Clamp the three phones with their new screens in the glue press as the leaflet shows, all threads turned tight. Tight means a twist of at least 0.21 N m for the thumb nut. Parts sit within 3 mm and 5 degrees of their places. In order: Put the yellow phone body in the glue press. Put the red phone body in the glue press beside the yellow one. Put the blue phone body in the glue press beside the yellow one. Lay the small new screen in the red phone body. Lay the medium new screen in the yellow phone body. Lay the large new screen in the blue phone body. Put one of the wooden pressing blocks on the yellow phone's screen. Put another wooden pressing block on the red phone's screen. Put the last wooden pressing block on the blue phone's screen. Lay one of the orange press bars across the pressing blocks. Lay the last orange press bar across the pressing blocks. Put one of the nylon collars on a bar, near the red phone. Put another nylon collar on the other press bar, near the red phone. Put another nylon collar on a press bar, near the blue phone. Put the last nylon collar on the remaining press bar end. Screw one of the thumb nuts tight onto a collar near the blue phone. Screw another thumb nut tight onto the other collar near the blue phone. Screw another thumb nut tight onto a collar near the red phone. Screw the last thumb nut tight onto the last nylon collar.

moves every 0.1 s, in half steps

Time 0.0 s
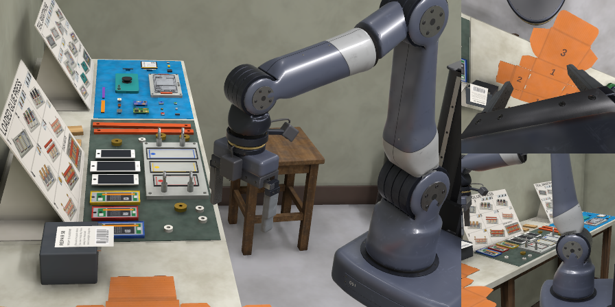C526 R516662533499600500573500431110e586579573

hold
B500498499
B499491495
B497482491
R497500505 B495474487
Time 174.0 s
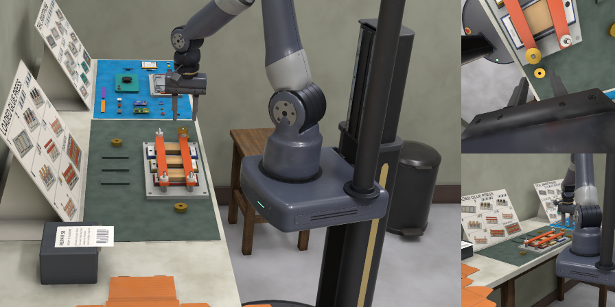C526 R482704728500600500400500491042e528582694

R502548526500438500500
R503554518500454500500
R501542510500472500500
R502520504
hold
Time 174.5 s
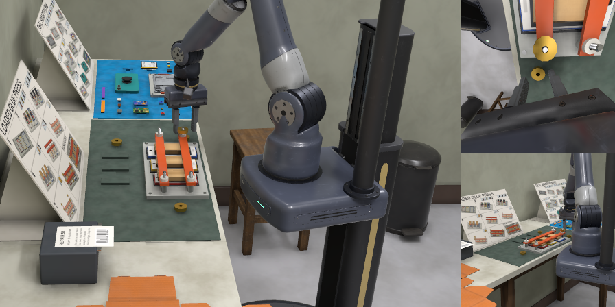C526 R482714731500600500408500461042e520587702

hold
hold
R500508500500502500500
R500520500500504500500
R500526500
R500528500
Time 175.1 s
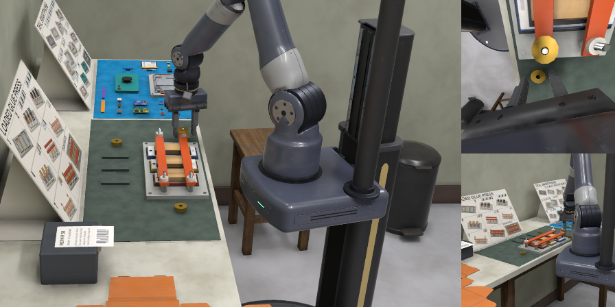C526 R482718732500600500407500463042e518588704

R500518500
hold
hold
R500500500500500500475
hold
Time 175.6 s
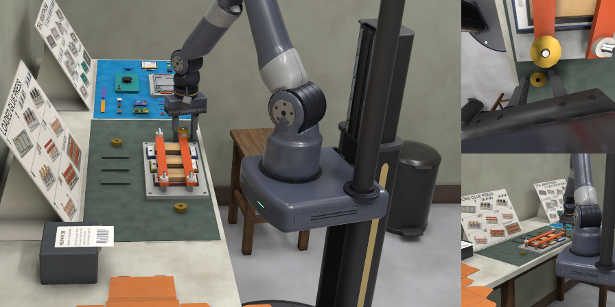C526 R482720732501600500407500463036e516590705

hold
hold
hold
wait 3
R502484500
R500464500
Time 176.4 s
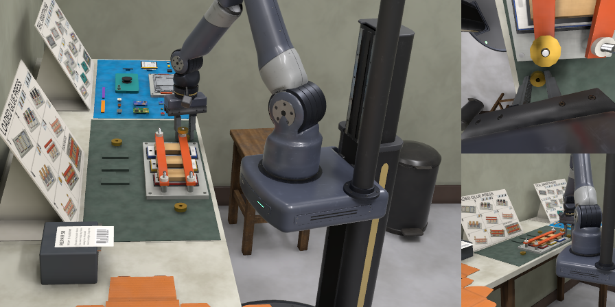C526 R482720732501600500407500463028e517589704

R498440498500490502500
R496426496500474500500
R493426491500450500500
R489438487500426500500
R487458485500418500500
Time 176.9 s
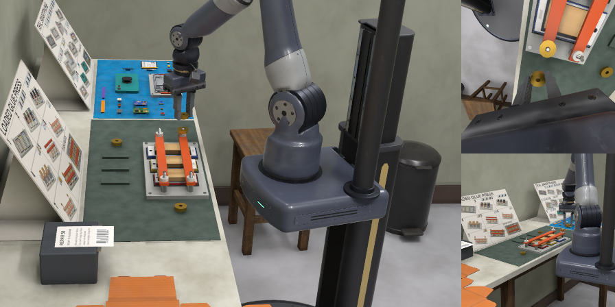C526 R481701730500600500427500432028e528582695

R487472487498414500500
R487484487498414500500
R487490487500416500500
R487492485500414500500
R487494485498412500500
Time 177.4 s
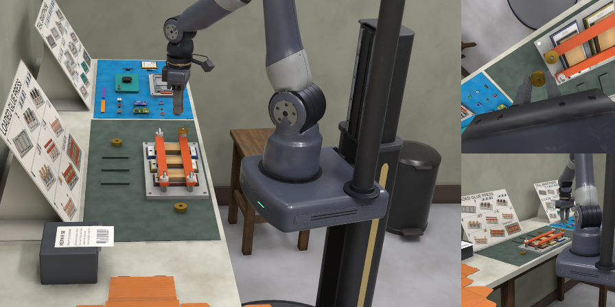C526 R477697726500600500500500400028e529581692

R487498487498414500500
R487500487500414502500
R487500487500414502500
R487500487500414500500
R487502487500416500500
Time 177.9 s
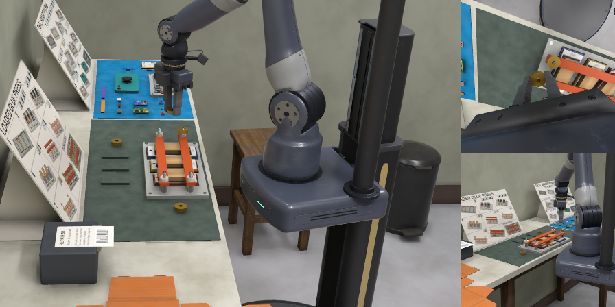C526 R474696723500600500567500426028e527582691

R487504485498414500500
R487504485498414500500
R487506485500414500500
R487506487500412502500
R487506487498412502500
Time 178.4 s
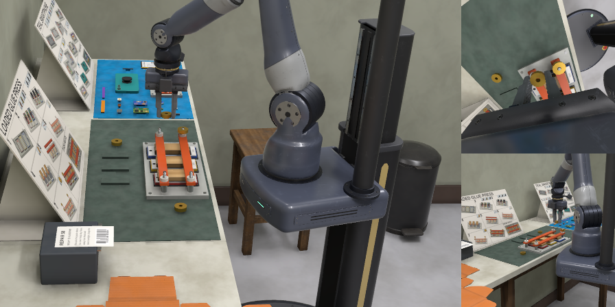C526 R469698718500600500600500508028e524582690

R487506487498416500500
R487508487500416500500
R489512487500416502500
R491514487500426502500
R495510492500456500500
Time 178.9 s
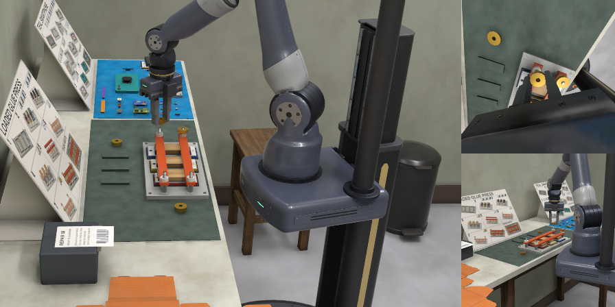C526 R466701715500600500565500576028e521584690

hold
R500500500500498500500
hold
hold
R500504500
R500510500
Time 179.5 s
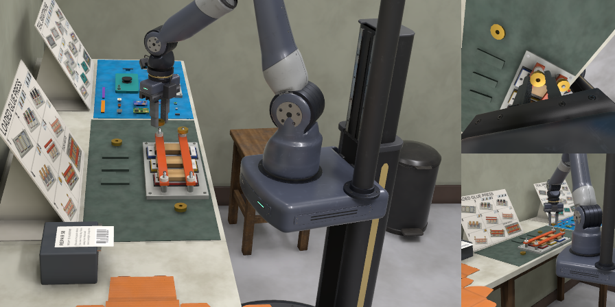C526 R466702714500600500560500580028e520584690

R502512500
R502508500
R500506500
R500506500
R500504500
